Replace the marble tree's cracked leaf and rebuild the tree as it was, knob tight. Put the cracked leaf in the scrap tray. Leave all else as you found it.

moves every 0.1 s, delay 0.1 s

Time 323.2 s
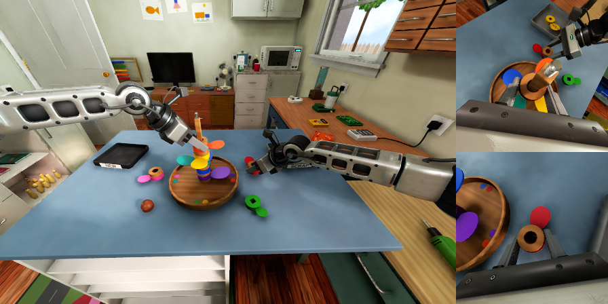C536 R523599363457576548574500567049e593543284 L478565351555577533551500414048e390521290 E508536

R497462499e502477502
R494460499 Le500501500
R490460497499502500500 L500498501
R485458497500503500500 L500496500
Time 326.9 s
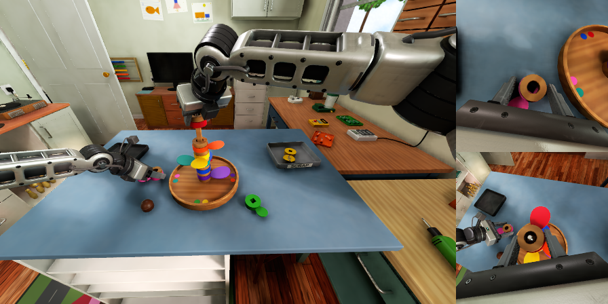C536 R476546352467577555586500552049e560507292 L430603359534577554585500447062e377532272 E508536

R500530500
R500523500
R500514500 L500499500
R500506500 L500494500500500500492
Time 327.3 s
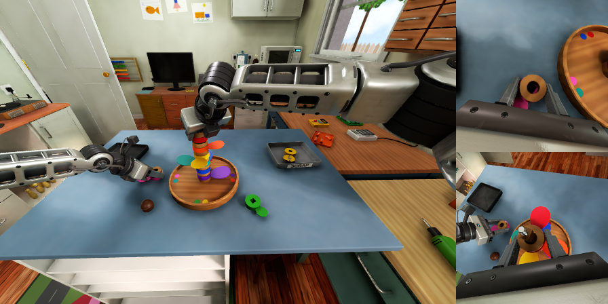C536 R476557352467576555586500552049e561512294 L430603359534577554585500447049e377532272 E508536

R500503500500500500517 L500486500
L500476500
L500468500
R500499500 L503462500500501500500
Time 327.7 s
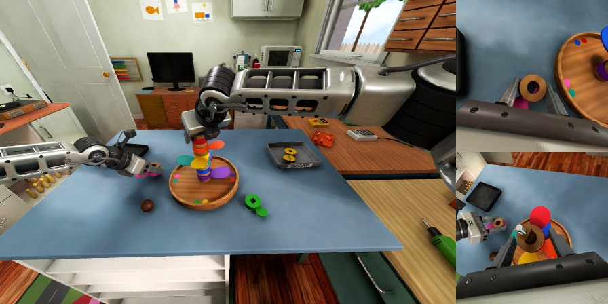C536 R476558352467576555586500552066e561513294 L430595359534577554585500447049e376531271 E508536

R500497499 L506461499500503500500
R502493497 L512461498500505500500
R505489493 L516461497500507500500
R509482487 L520461497500509500500
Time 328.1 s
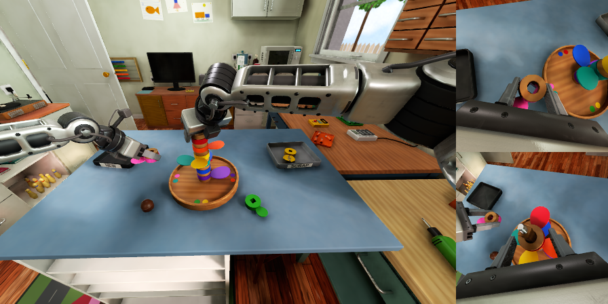C536 R477556351467577555586500552066e562512294 L434578359537577553582500443049e375529269 E508536

R515479482500499500500 L521462497500509500500e504489507
R524492478500495500500 L522463497500509500500e506486510
R533509477500492500500 L524464496500509500500
R537523478500491500500 L526464496500509500500
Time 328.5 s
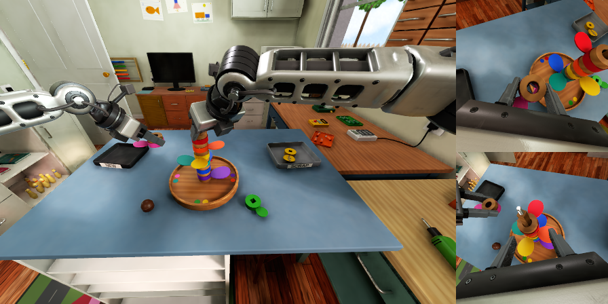C536 R487552341463576553582500557066e576510290 L444560357544577546572500431049e378523273 E508536

R538530479500490500503e546516485 L527466496500509500500
R538533480499489499500 L528467497500509500500
R538533480499489500500 L529467497500509500500
R538533480500489500500 L530469496500509500500
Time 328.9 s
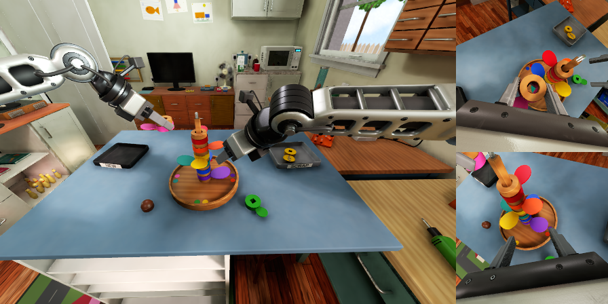C536 R504566332455576547572500569069e596518282 L456545355550577540562500422049e383518280 E508536

R539532480500489500500 L531470495500509499500
R538532480500489500500e535517469 L532471495500509499500e517483515
R537533481500490500500 L532473496500509500500
R529534485499491499500 L532479496501508500500
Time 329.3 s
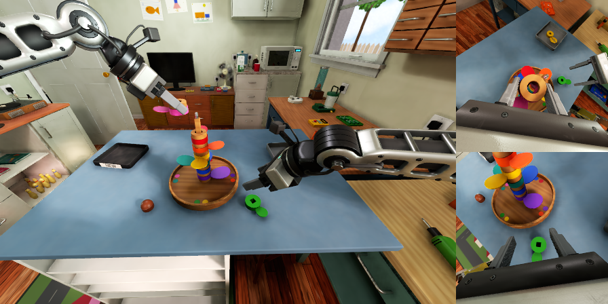C536 R518578324449576540562500579069e608525272 L468534353555577533553500415049e388513285 E508536

R520534490499493499500 L530487496501508500500
R507526497500496500500 L519500498500505500500
R499517502500498500500 L508509499
R496508503 L501508499
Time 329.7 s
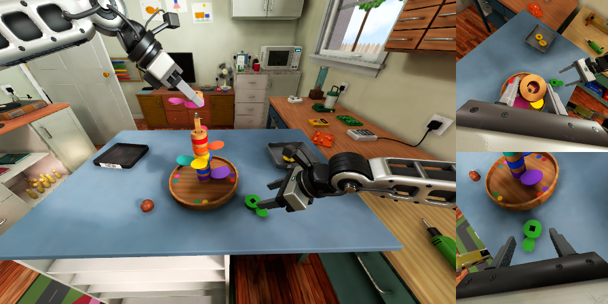C536 R525590321446576535555500584069e614531265 L479530352557577529544500410049e395509290 E508536

R498502501 L499503500500500499500
hold
hold
hold
R498503502 L500504500500501500500
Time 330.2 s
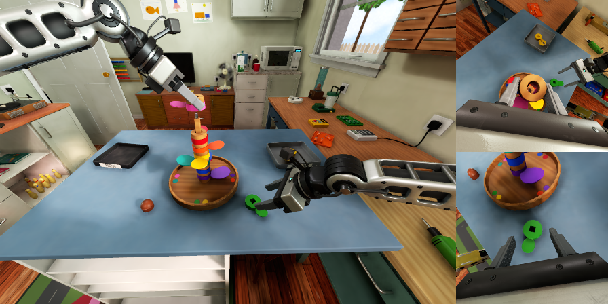C536 R524592321446577535554500584069e614532266 L479532352558576528544500410049e395510290 E508536

R495508503500500500495 L500508500
R491515505 L500511500
R487519507 L500512500
R488518508500501500500e488506514 L500512500
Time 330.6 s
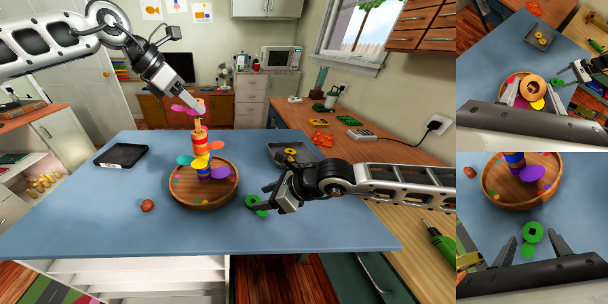C536 R521597324446577535554500584064e610536270 L479536352558576528543500410049e394512291 E508536

R490515507e490506511 L499512500
R493511505e493507507 L499512500
R495508503e496505504 L500513500
R497504502 L500518500
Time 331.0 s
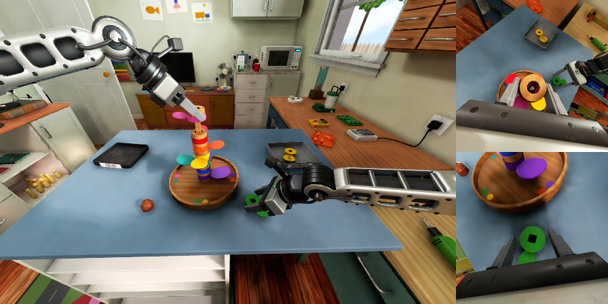C536 R517602326446577535555500584064e607538273 L479540352558576528543500410049e393513290 E508536

R499502500500500500479 L500522500
R500500500 L500520500500501500500
L500514500
L500507500
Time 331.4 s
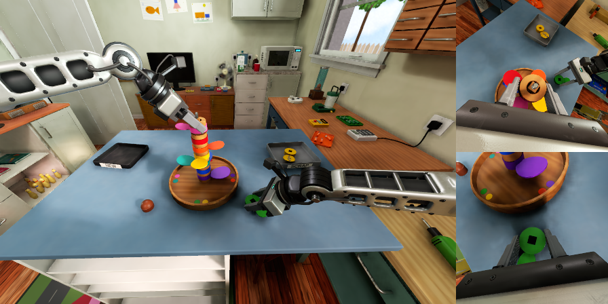C536 R517603326446577535555500584049e607538274 L479549352558576527543500410049e392516290 E508536

R500499500 L500503500500500500517
R500494500500500500493
R500487500 L500500500
R500476500
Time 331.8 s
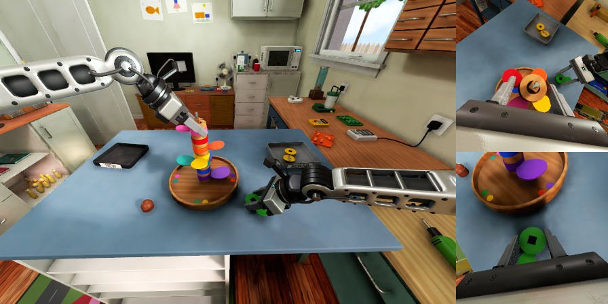C536 R517601326446576535555500584049e607538274 L479550352558576527543500410066e392517290 E508536

R500467500 L499497500
R498463501500501500500 L496493499
R495463503500502500500e498479502 L492488496e497492494
R491465505500504500500 L485481492500499501500e492492489
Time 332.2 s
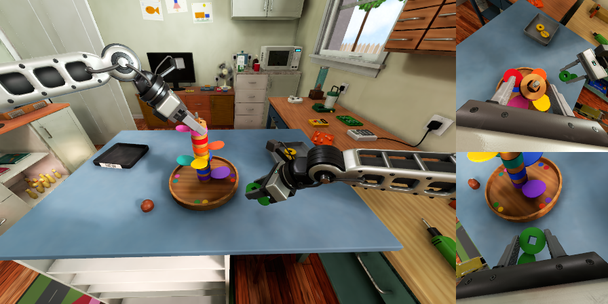C536 R516587327446576536556500583049e608532273 L478548351558576527543500410066e392517290 E508536

R489467507500506500500 L480477490499497501500
R487469508500506500500 L477488489498492503500
R487469509500506500500 L477503488497486506497
R486470509500507500500 L479513488495484507500
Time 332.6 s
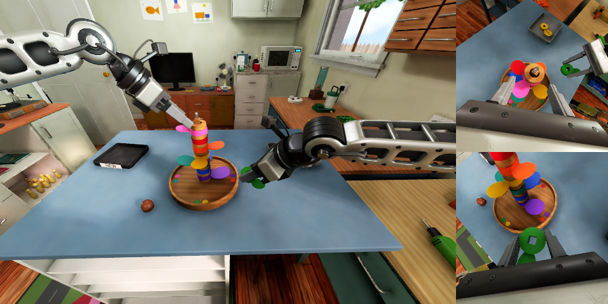C536 R511573330450577540562500578049e604524276 L469542347553579531550500414065e387514284 E508536

R485470509500507500500 L481516489494483507500
R484471510501507500500 L481519490494483507500
R483472510501507500500 L482519489494483507500
R483472511500507500500e478480509 L483520489494483506500
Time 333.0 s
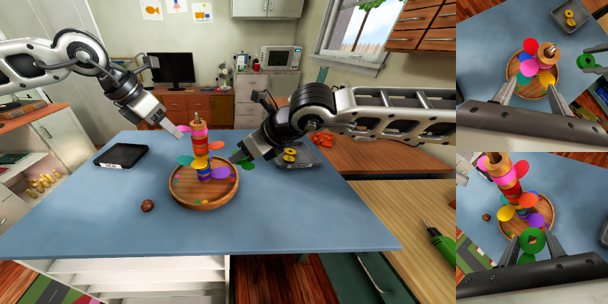C536 R504559334455576546571499570049e595515281 L459550341534587536573500432063e384514280 E508536

R483472512500507500500 L483520489494482505500
R482473512500507500500 L484520489493482505500
R481474512500507500500 L484520489492483505497e500498499
R480475512500506500500 L485522489492483504500e501498500
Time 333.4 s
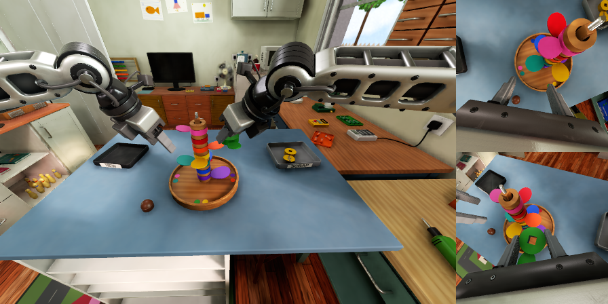C536 R496547340460577550578500562049e585507285 L452559337518593533588500453060e383515278 E508536

R479476513501506500500 L485522490492483503500
R479476513501507500500 L486522490492483503500
R479477513500507500500 L486522489492483503500
R479477514500507501500 L487521489492483502500
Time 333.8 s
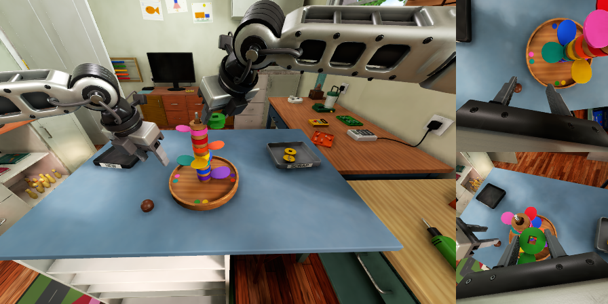C536 R488537344465577554583499555049e576502287 L447567333507596526597500475060e383515279 E508536

R478479514500507501500 L486521489491483501497
R478484514500507500500 L487521489491483501500
R479491514501506500500 L487521489491483500500
R486501509501504500500 L488521488492482500500
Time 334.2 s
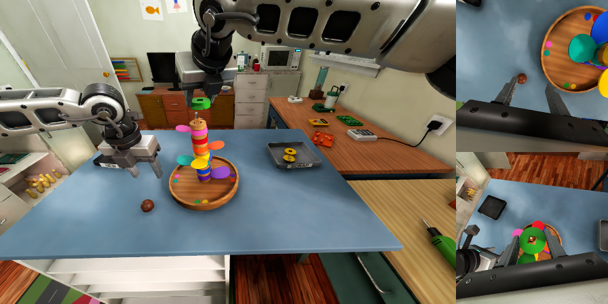C536 R479530351470577557589500546049e561498288 L441577328500599515600500500057e382518279 E508536

R494509504 L488522489492483499500
R499508501 L489524490492485499500
L491526491493486499500
L495523494496491499500
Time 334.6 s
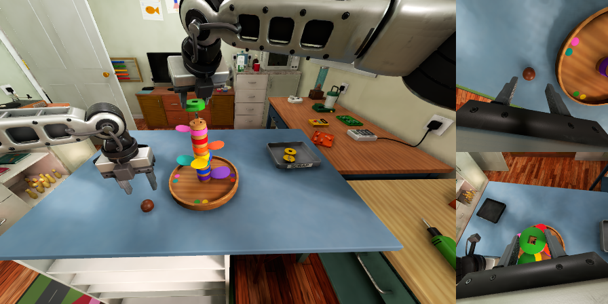C536 R476532352472576558590500544049e556499289 L436587323499600502597500525057e381521277 E508536

L498517498e500500500
R501500500 L499509500e500499500
hold
L500500499500500500500
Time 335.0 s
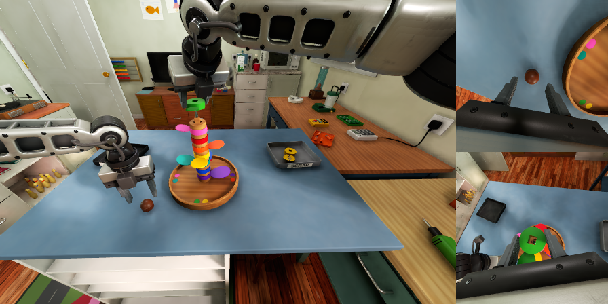C536 R476532352471576558590500544049e556499289 L435593322500600500595500530057e381523278 E508536

hold
hold
hold
R500503500500501500500 L500505500500500500496
R500507500 L500512500500500500491
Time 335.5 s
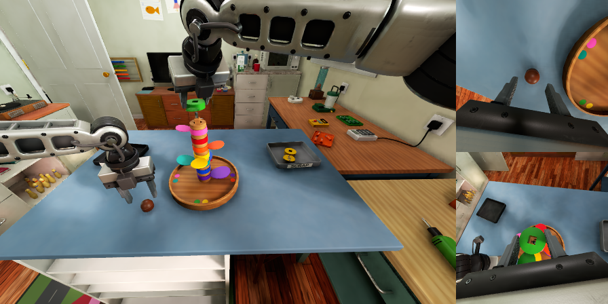C536 R476532352471576558590500544049e556499289 L435593322500600500595500530057e380523277 E508536

R500510500500501500500 L500519500
R500511500 L500523500
R500511500 L500520500
R500511500 L500514500
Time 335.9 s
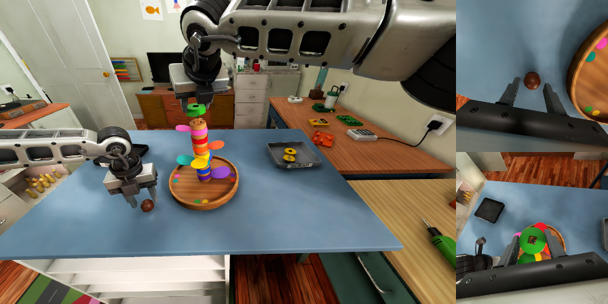C536 R476536352472576558590500543049e557501290 L435601322500600500595500530048e381525279 E508536

R500510500 L500507500
R500510500 L500502500500500500481
R500510500
R500509500
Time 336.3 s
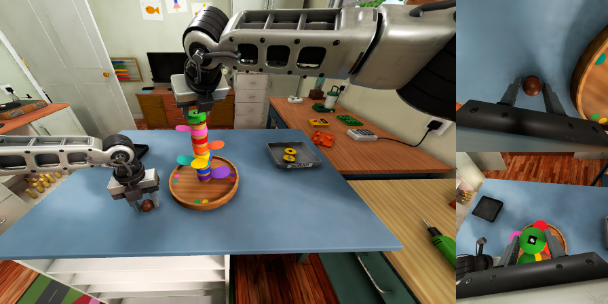C536 R476540352472576558590500543049e557502290 L435604322500600500595500530035e382526280 E508536

R501505500
R501502500500500500516 L500499500500499500492
R500501500 L500495500500498500500
L500488500500496500500
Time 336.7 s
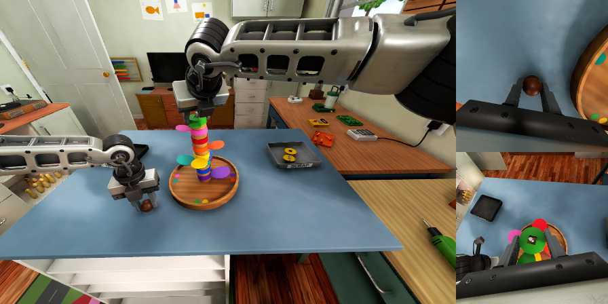C536 R476543352472576558590500543064e557503291 L435604322500600500595500531035e381526280 E508536

R500499500 L500479500500492500500
R500497499 L500471500500488500500
R502493496 L501468501500487500500e498489495
R504488492 L502467502500486500500
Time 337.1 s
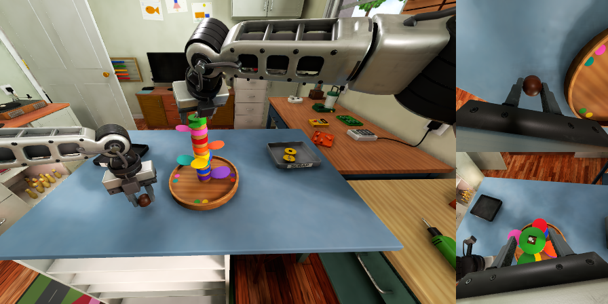C536 R476542352472576558590500543065e557503291 L435595322500600500591500541035e380524278 E508536

R508481486499500499500e509486493 L506466503500485500500
R511478480498499499495e513483491 L509466506500484500500
R519486478493496497500 L511467508500484500500
R526500478489493494493 L512468508499484500500
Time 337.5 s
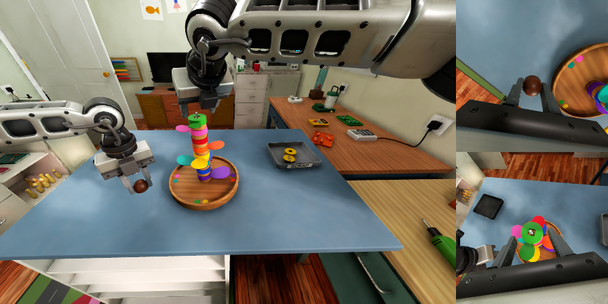C536 R479535346473577557590500543060e561498288 L437581324500600500580500561035e382519278 E508536

R529515480487490492500 L513468509499484500500
R529527481488488493490 L513468510500484500500
R527538484493486496500 L514469510500484501500
R523545488499484500492 L515469510500483501500
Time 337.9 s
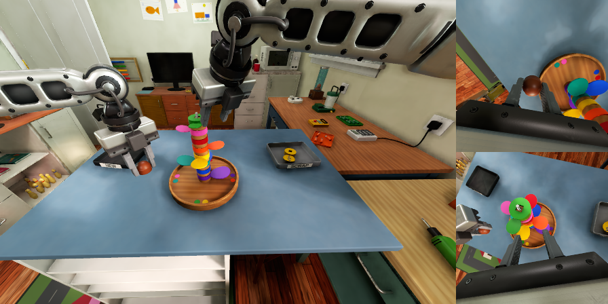C536 R491540337474588540583500555043e571500287 L442567327500600500562500578035e386513282 E508536

R517547492505485504500 L517471511500483500500
R510546495508486508493 L518472512500484500500e519480510
R505545496509487510500 L518474513500484500500
R504543496509488511492 L520474514501484500500
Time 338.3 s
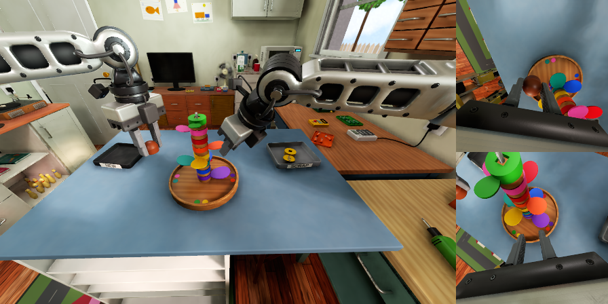C536 R499560333461584537569500573028e587514286 L450554332500600500541500591035e394505287 E508536

R503542496509488512500e525535489 L521475515501484500500
R502541497508488512496e521537489 L522477515500484500500
R498540500507490510500e512537492 L523478516500483500500
R493538503505493508500e501531498 L524478517500483500500
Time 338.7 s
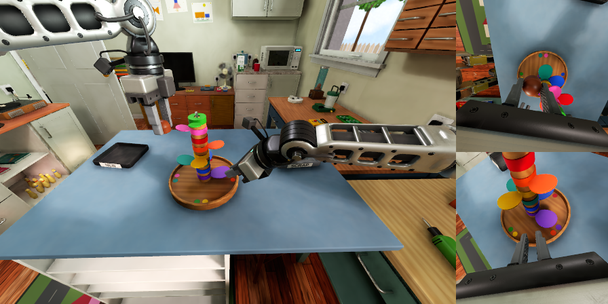C536 R500578332441571538554500584016e598530282 L459543338500600500517500598035e404498292 E508536

R488532506502496505500 L523479516500484500500
R485526508 L523479516500484500500
R484521508 L523479516501484500500
R487519507500500500500 L522483515501484500500
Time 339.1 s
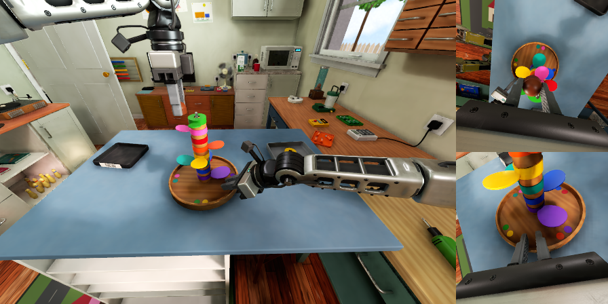C536 R495592334433564536548500588016e595541283 L469533345500600499492501600035e418493297 E508536

R492516505 L516494511500485500500
R497513502 L510505507500487500500
R500511500 L505511504500491500500
R501512499 L501511502500494500500
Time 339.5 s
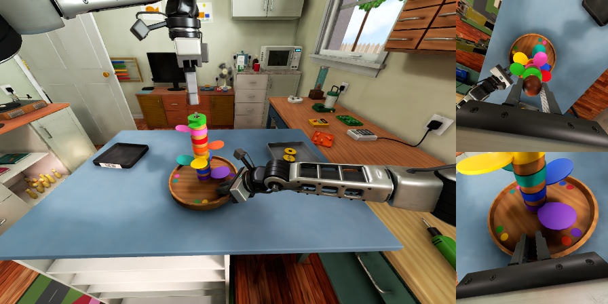C536 R491599336432564537548500588016e591546285 L476530350500600500470500595035e428491299 E508536

R502513499 L500508501
hold
hold
hold
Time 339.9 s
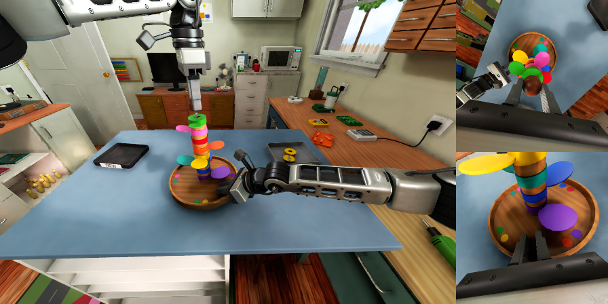C536 R491599337431562538547500588016e591547285 L477533351500600500465500594035e428492300 E508536

hold
hold
hold
L500500502
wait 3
L500505502
L500509502
L500511502
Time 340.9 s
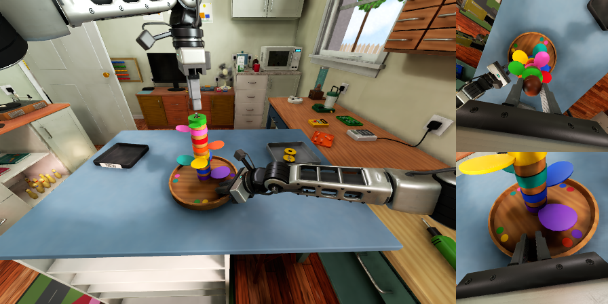C536 R491599337431562538547500588016e591547285 L477534351500600500465500594035e428492300 E508536

L501511502
L501510502
L500508501500501500500
L500505502500509500500
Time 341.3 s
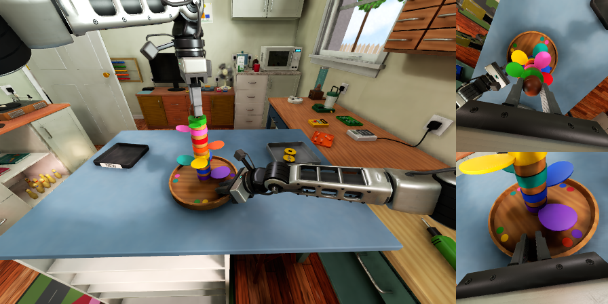C536 R491599337431562538547500588016e591547285 L477538351500600500465500594035e427494301 E508536

L500502502500520500500
L499502502500536500500
L499502502500548499500
L499502502500553499500
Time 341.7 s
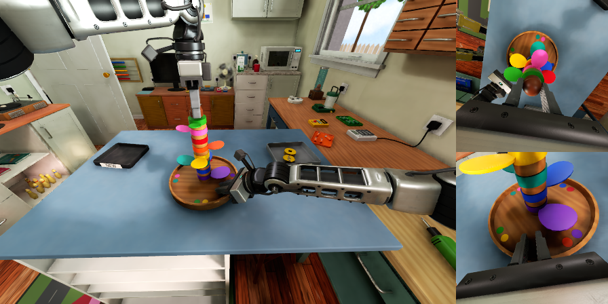C536 R491599337431562538547500588016e591547285 L477539351500600500495500600034e426495302 E508536

L499502502500554500500
L499502502500554500500
L499502502500555500500e498504502
L499502503500555500500
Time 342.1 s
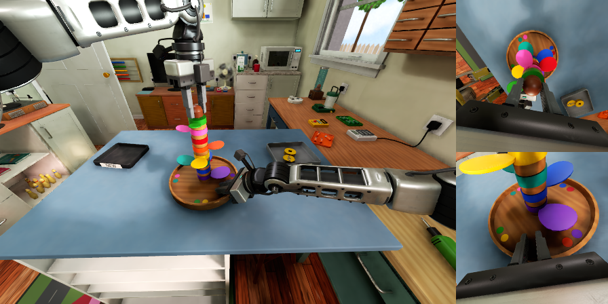C536 R491599337431562538547500588016e591547285 L477539351500600500568500574034e425499303 E508536

L499502503500555500500
L500502503500554500500
L500502502500554500504
L500502502500555499500
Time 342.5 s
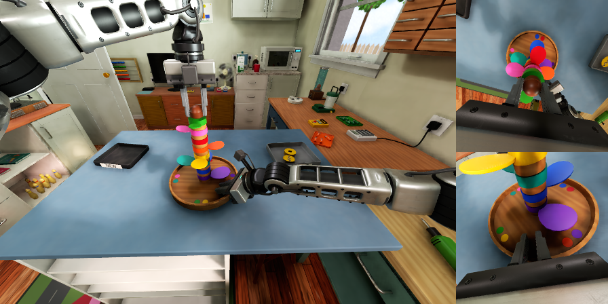C536 R491599337431562538547500588016e591547285 L477539351500600500600500501034e425501304 E508536

L500502502500555499500
L500502503500554500500
L500502503500554500500e500503501
L500502503500555499500
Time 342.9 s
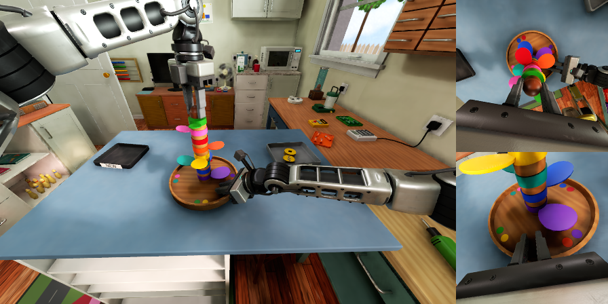C536 R491599337431562538547500588016e591547285 L477539351499600500570500428034e425504305 E508536

L500502503500555499500
L500502503500554500500
L500502503499554500500
L500502503499555500500e502497499
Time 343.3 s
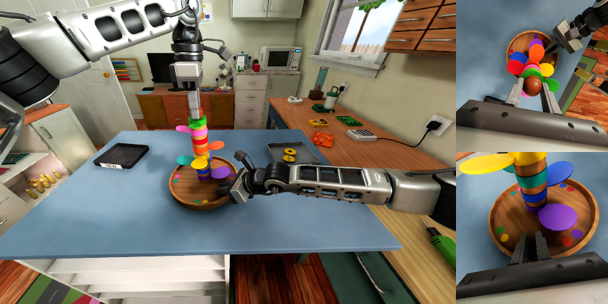C536 R491599337431562538547500588016e591547285 L477539351500600501496501400034e425505306 E508536

L500502503500555500500
L500502502500554499500
L501502502499554499500e500502501
L501502502500554500500
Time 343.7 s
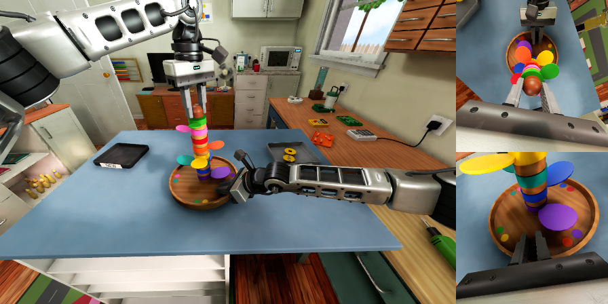C536 R491599337431562538547500588016e591547285 L477539351500600500425500434034e425505306 E508536

L501502503500554500500e501496498
L501502502500555500500
L501502502500553500500
L500502502500542500500
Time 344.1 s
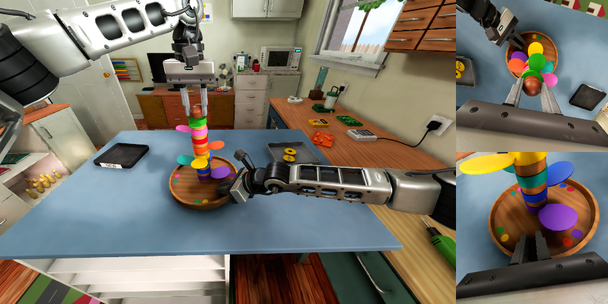C536 R491599337431562538547500588016e591547285 L477539351500600500400500510034e425505306 E508536

L500502502500528500500
L500502502500514500500
L500501502
hold
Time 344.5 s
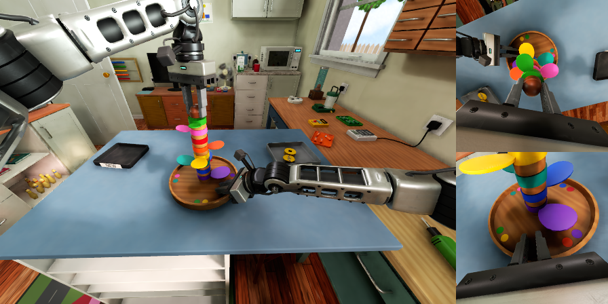C536 R491599337431562538547500588016e591547285 L477539351500600500415500552034e425506306 E508536

L500501502500500500500
hold
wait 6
L500501502500490500513
L500501502500478500500
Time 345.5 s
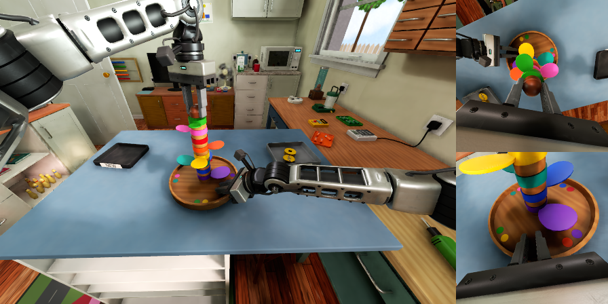C536 R491599337431562538547500588016e591547285 L477539351500600500414500551040e425506306 E508536

L500501501500464500500e500494498
L500500501500453500500
L500500501500447500500
L500501501500445500500
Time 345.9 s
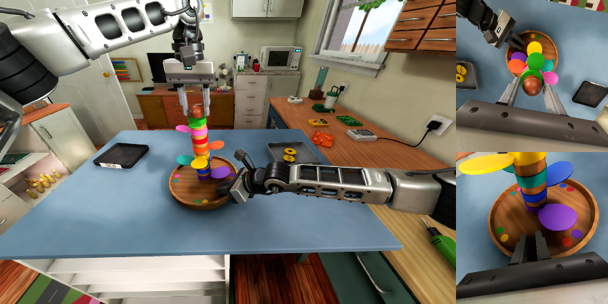C536 R491599337431562538547500588016e591547285 L477539351500600500400500496047e425504306 E508536

L500501501500445500500
L500500501500446500500
L500500501500446500500e501492497
L500501501500445500500
